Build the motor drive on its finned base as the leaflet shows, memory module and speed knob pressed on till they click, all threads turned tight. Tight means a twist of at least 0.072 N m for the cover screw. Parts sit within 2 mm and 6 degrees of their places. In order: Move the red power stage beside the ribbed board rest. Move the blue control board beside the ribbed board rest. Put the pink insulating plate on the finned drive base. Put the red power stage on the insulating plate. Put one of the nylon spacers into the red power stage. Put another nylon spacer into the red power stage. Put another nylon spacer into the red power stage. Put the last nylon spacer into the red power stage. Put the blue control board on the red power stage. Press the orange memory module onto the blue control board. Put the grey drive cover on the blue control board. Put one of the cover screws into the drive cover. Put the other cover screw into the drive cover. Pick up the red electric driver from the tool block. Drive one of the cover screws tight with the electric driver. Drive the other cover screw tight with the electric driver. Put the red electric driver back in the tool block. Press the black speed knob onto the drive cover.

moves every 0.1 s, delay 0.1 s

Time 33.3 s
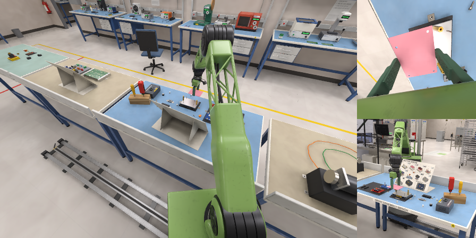C548 R540693501500600500453500412087e542556412

B496495506
hold
hold
hold
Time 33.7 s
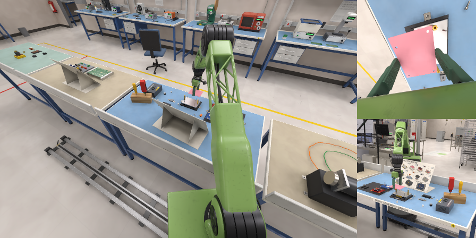C548 R540693501500600500453500412087e542556412

hold
hold
hold
R502504501
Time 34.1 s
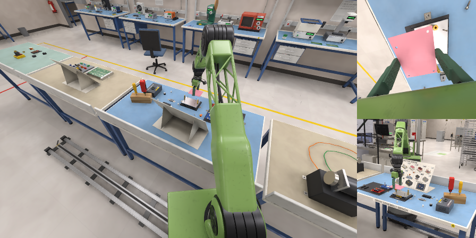C548 R540693501500600500453500412087e542556412

R504508502500501500500
hold
hold
hold
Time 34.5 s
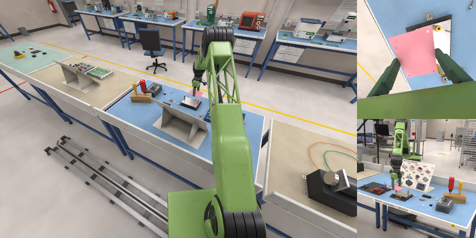C548 R541695502500600500453500412087e543558413

hold
R493501492
R484500484
R479499481
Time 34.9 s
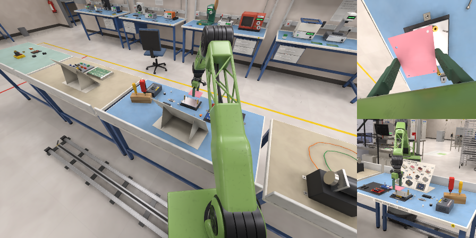C548 R539695499500600500453500412087e542557412

R479500481500501499500
R483502484
R489503489
R494509494
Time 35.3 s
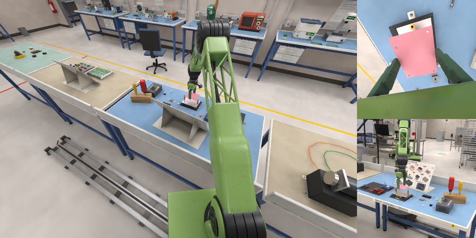C548 R531695492501600500452501412087e536552409

R497515498
R499517499
R500516500
R500509500
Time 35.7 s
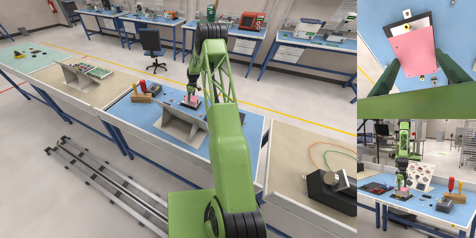C548 R530702491501600500452500412087e535555410

R500503500
hold
hold
hold
R500502500
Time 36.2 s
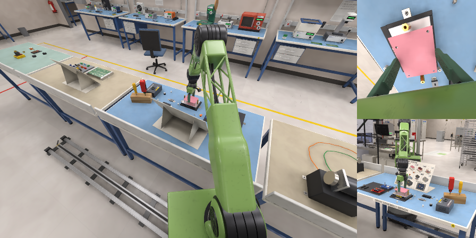C548 R530703491501600500452500412087e535556411

R500504500
R500505500
R500505500
R500505500
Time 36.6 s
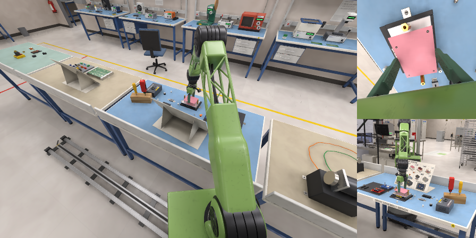C548 R530705491501600500452500412087e535557412

R500505500
R500504500
R500505500
R500505500
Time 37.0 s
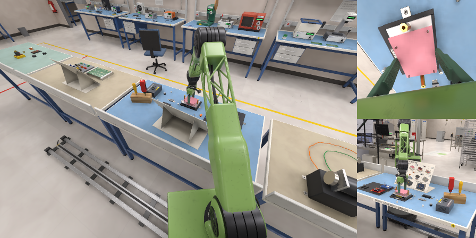C548 R530707491501600500452500412087e535559413

R500505500
R500505500
R500505500
R500505500
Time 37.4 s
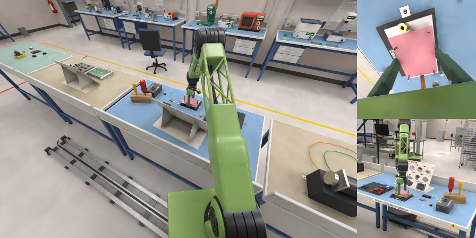C548 R530709491501600500452500412087e535560413

R500504500
hold
R500500500
hold
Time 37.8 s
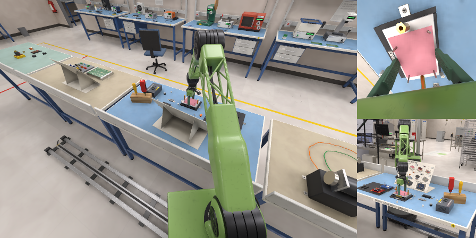C548 R530711491501600500452500412087e535562414

hold
R500500500500500500510
R500500500500500500509
hold
hold
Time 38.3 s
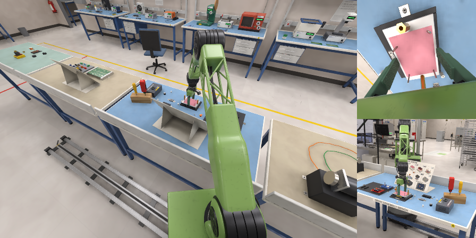C548 R530711491501600500452500412096e535562414

hold
hold
R501487499
R503474499
R509469497
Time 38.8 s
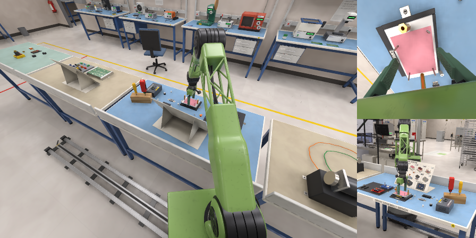C548 R530707490501600500452500412096e535560413

R516474495
R527480492500499501500
R537485489
R545492487
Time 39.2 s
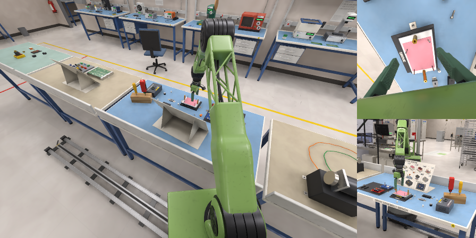C548 R540696488500600500453500412096e540551408

R548497486
R549499486
R550500486
R550501485
